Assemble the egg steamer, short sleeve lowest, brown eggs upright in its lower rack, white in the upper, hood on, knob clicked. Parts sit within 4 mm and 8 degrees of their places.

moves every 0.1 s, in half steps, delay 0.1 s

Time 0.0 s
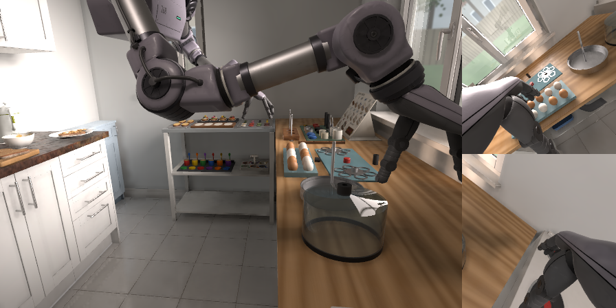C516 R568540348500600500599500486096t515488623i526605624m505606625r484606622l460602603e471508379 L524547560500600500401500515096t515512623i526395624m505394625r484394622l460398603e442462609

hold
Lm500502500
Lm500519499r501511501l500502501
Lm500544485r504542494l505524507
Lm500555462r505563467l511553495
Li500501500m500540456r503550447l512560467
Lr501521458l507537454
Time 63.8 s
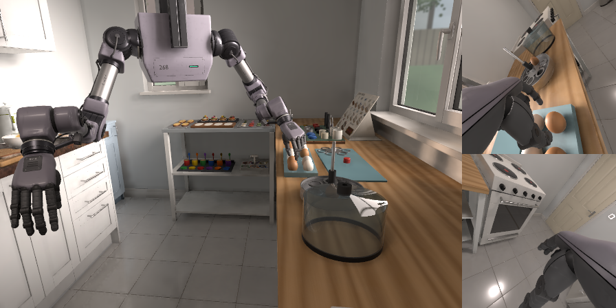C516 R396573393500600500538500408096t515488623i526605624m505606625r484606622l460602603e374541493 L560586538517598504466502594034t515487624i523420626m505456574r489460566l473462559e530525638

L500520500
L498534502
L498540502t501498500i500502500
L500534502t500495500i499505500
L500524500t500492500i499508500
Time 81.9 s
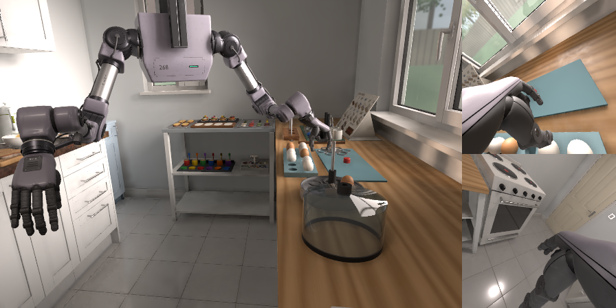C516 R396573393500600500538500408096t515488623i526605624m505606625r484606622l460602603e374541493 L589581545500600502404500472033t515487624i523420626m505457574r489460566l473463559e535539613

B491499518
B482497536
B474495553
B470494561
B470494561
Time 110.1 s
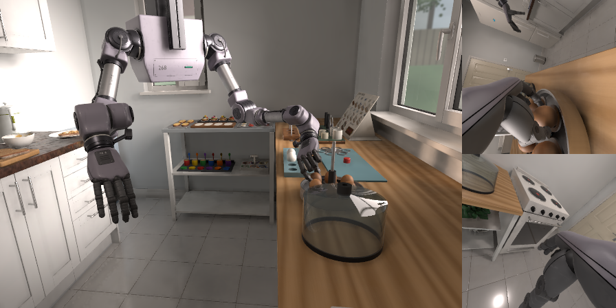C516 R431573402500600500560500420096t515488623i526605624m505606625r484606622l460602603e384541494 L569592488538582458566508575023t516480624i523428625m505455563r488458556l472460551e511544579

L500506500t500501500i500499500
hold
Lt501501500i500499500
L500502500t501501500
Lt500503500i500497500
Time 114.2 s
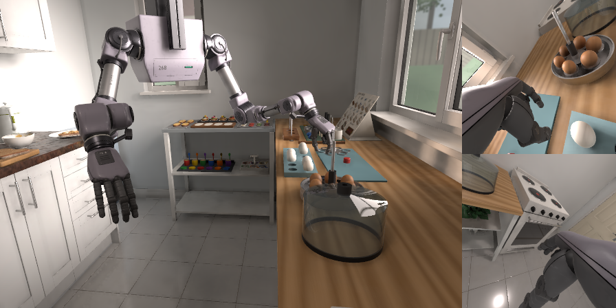C516 R431573402500600500560500420096t515488623i526605624m505606625r484606622l460602603e384541494 L591580537506600504429501571023t515480624i523427625m505456574r489460566l473462560e515548609

L529502559491464509500
L531502559491464509500
L529502559489464509500
L531502561489464507500
L531504563490464505500
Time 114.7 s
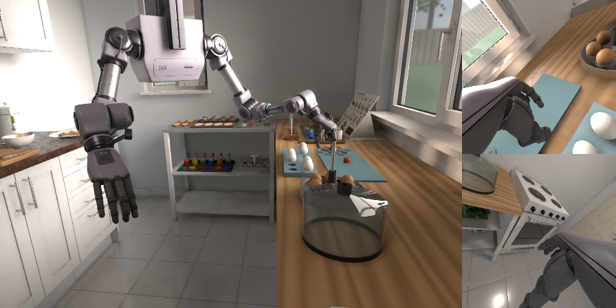C516 R431573402500600500560500420096t515488623i526605624m505606625r484606622l460602603e384541494 L598580552497600496410499544023t515480624i523427625m505456574r489460566l473462560e520544624

L531504561488464505500
L529504563488462505500
L531502565488462505500
L529502563488464503500
L531504565488464503500
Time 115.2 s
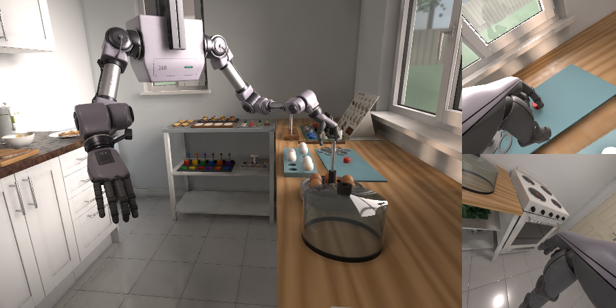C516 R431573402500600500560500420096t515488623i526605624m505606625r484606622l460602603e384541494 L606581568495599483401497512023t515480624i523427625m505456574r489460566l473462560e525537638

L531506565488464501500
L531504565486462501500
L529504563486462499500
L527504562486464499500
L527506564486464497500
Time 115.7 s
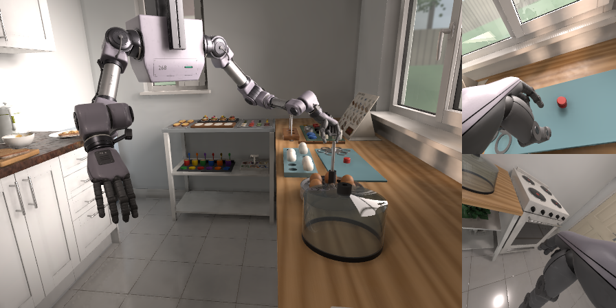C516 R431573402500600500560500420096t515488623i526605624m505606625r484606622l460602603e384541494 L614582585502596471402496479023t515480624i523427625m505456574r489460566l473462560e528528650

L527506562488464497500
L525506560488462497500
L525508558488464495500
L523508556489464493500
L521510556489464493500
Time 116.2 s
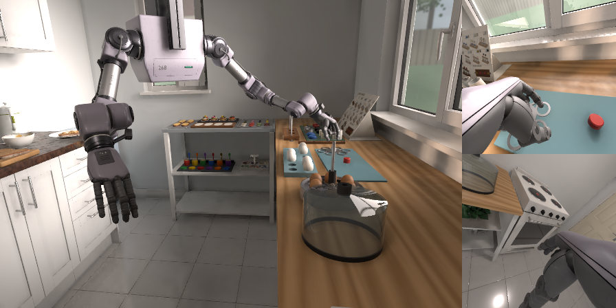C516 R431573402500600500560500420096t515488623i526605624m505606625r484606622l460602603e384541494 L622584600516592463414495450023t515480624i523427625m505456574r489460566l473462560e528523657

L520512552489464493500
L518514548489464493500
L515516541489462491500
L511520533489464491500
L506522525491468491500
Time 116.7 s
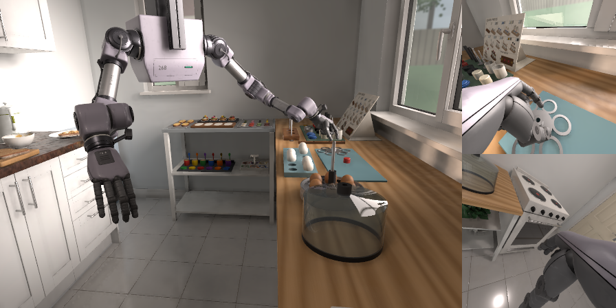C516 R431573402500600500560500420096t515488623i526605624m505606625r484606622l460602603e384541494 L627587613535586462435493425023t515480624i523427625m505456574r489460566l473462560e527525656

L503520516495474492500
L501514506497482494500
hold
hold
hold
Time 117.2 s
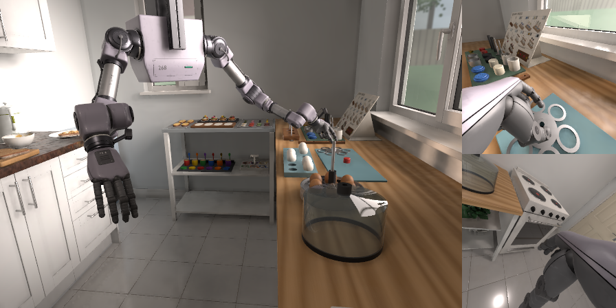C516 R431573402500600500560500420096t515488623i526605624m505606625r484606622l460602603e384541494 L628590616545582465448492415023t515480624i523427625m505456574r489460566l473462560e525530652

hold
L500510500
L500520500
L498532502
L498538502t500497500i500501500
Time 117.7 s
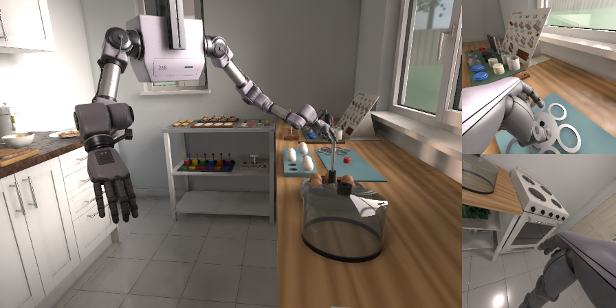C516 R431573402500600500560500420096t515488623i526605624m505606625r484606622l460602603e384541494 L628593616545582465447493415023t515480624i523427625m505456574r489460566l473462560e524532649

L498536500t500495500i500504500
L500526498t500492499i499507499m500500499r500500499l500500499
L500512500t500499500i500500501m500500501
L500506500500498500500t500500499i500499500m500500501
Lt501490498i499509498m500500499r500500499l500500499
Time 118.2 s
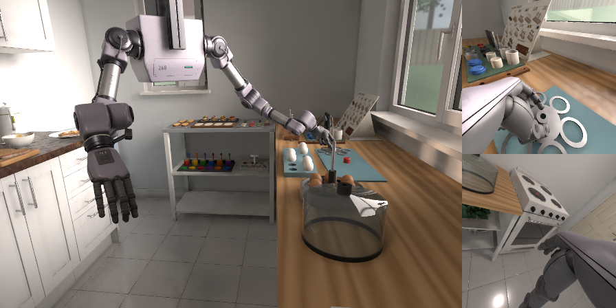C516 R431573402500600500560500420096t515488623i526605624m505606625r484606622l460602603e384541494 L628600616545582465448493415016t515475624i522431626m505457574r489460566l473462559e522536645

Lt500499500i500503500m500500499r500500501l500500501
L500498500t500503501i500503501r500500501l500500501
Lt500498500i500503499
Lt502482495i499517494m500500498r500500497l500500498
L500500500t503471490i498526488m500500497
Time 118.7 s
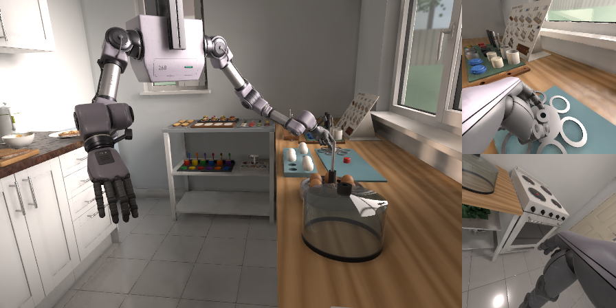C516 R431573402500600500560500420096t515488623i526605624m505606625r484606622l460602603e384541494 L628600616545582465448492415012t515473624i522436625m505456574r489460566l473462560e522536645

Lt503475492i498523491m500500497r500500497l500500497
Li498523490m500500497r500500497
Lt504476492i498523490m500500497l500500498
Lt505475491i498524490m500500497r500500497l500500498
Lt505474490i498525489m500500497r500500497l500500498
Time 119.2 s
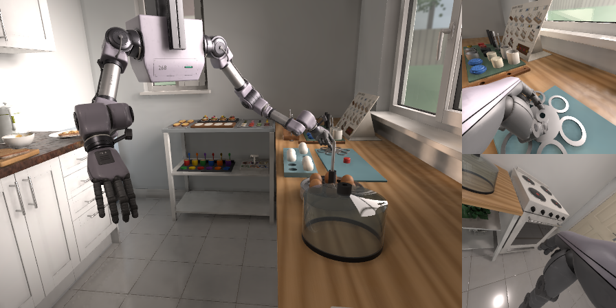C516 R431573402500600500560500420096t515488623i526605624m505606625r484606622l460602603e384541494 L628600616545582465448492415008t514470624i522437625m505456568r489460561l473462555e522535645

Lt505473489i498527487m500500497l500500498
L500498500m500500497r500499497l500499498
L500484500500502500500m500500497l500499498
L498470496500504500500
L494456477500512500500m500499498r500499499l500499498
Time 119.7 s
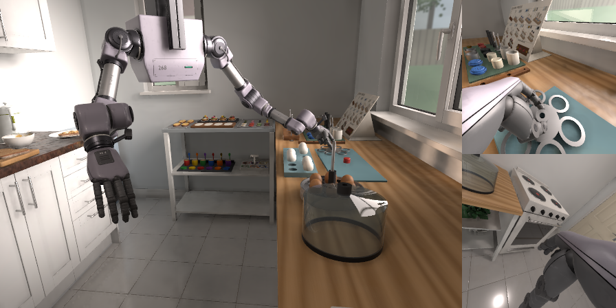C516 R431573402500600500560500420096t515488623i526605624m505606625r484606622l460602603e384541494 L628597616545582464447492415007t512469623i522437625m505456564r488459557l473461552e523534648

L488450451498520498500
L480448426498524498500
L475450412498524500500t508473490r500499499l500499499
L472454405498526500500
L470456401498526500500
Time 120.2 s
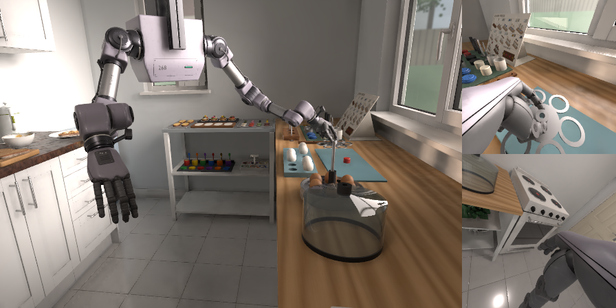C516 R431573402500600500560500420096t515488623i526605624m505606625r484606622l460602603e384541494 L621583594536581454429492430008t514470624i522437625m505455562r488457555l472460550e523532651

L470458403500524500500
L470458401500524500500
L470460401498524500500
L468460401498524500500
L468460401500524500500
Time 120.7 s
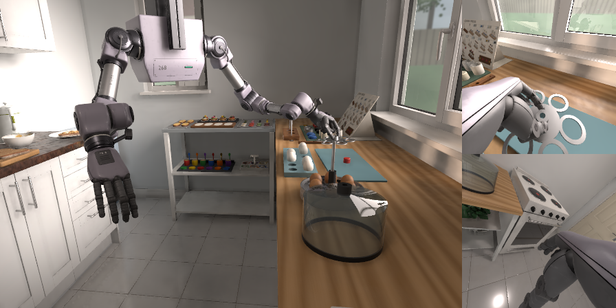C516 R431573402500600500560500420096t515488623i526605624m505606625r484606622l460602603e384541494 L613573570527581448417492444009t514470624i522438624m505455562r488457555l472460550e521539639

L466460401500524500500
L468462401498522500500
L468462399498522500500
L468462401500522500500
L466462403500522500500
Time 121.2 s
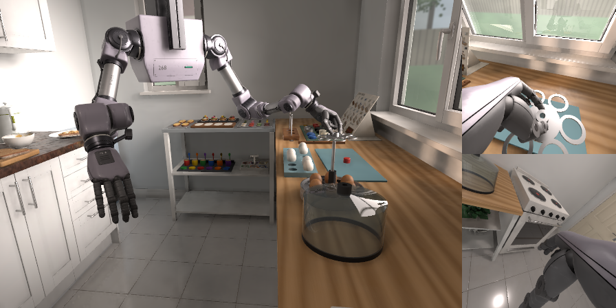C516 R431573402500600500560500420096t515488623i526605624m505606625r484606622l460602603e384541494 L604563544516581443408492462009t514470624i522438624m505455562r488457555l472460550e517547618

L464462399500524500500
L466464399500524500500
L466464399500522500500
L466464401500522500500
L466462399500522500500
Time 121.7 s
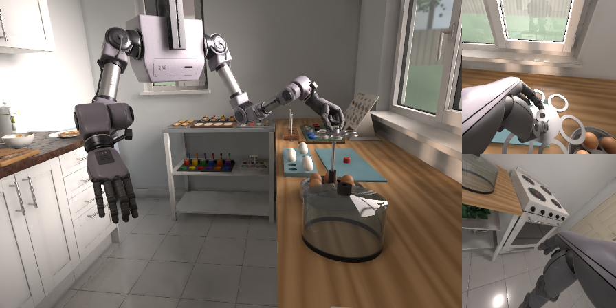C516 R431573402500600500560500420096t515488623i526605624m505606625r484606622l460602603e384541494 L595554518504581442402492482009t514470624i522438624m505455562r488457555l472460550e512547592

L466464399500522500500
L466468401502522500500t507472488i498526488
L465468397502524500500
L467472397502526500500
L468478401500528500500
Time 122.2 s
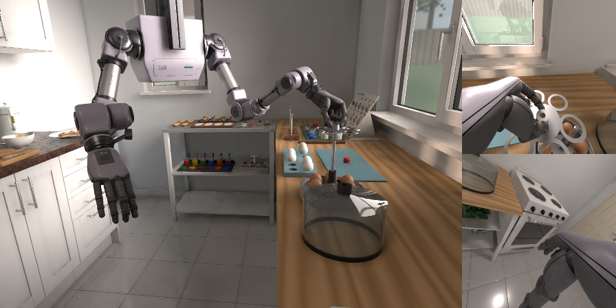C516 R431573402500600500560500420096t515488623i526605624m505606625r484606622l460602603e384541494 L585546491492582444400493503009t515470624i522437625m505455562r488457555l472460550e509540569

L475494422500526500500
L483508444500520500500
L490522471500514500500
L497528490
L500522500500502500500
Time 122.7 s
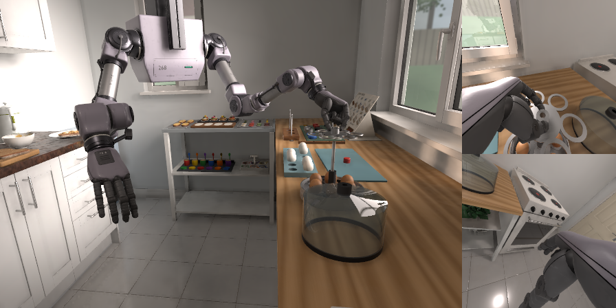C516 R431573402500600500560500420096t515488623i526605624m505606625r484606622l460602603e384541494 L581548478483582446402493520009t516470624i522437625m505455562r488457555l472460550e508535562

hold
L502500500
hold
hold
hold
L500502502
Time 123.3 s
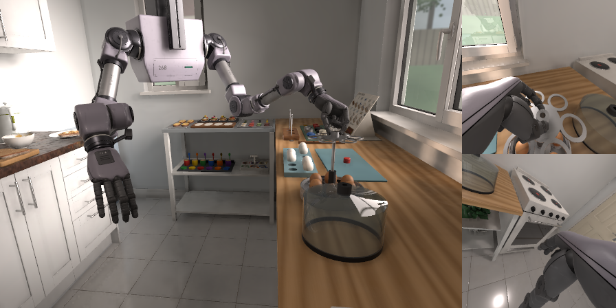C516 R431573402500600500560500420096t515488623i526605624m505606625r484606622l460602603e384541494 L581549478483582446402493520009t516470624i522437625m505455562r488457555l472460550e508535562

L500506502504500500500
L500510500506500499500
L500510498
L500510500
L500512502
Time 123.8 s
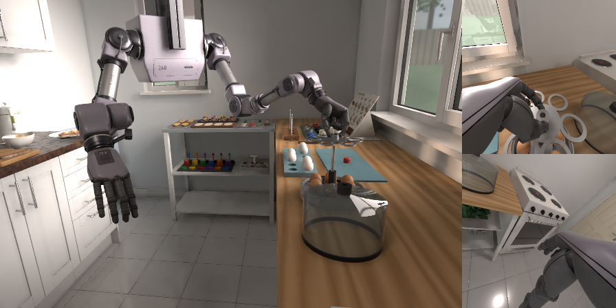C516 R431573402500600500560500420096t515488623i526605624m505606625r484606622l460602603e384541494 L581552478483584448402493519009t516470624i522437625m505455562r488457555l472460550e508535562

L500512500
L500508500
hold
L500500500
Lt505472489
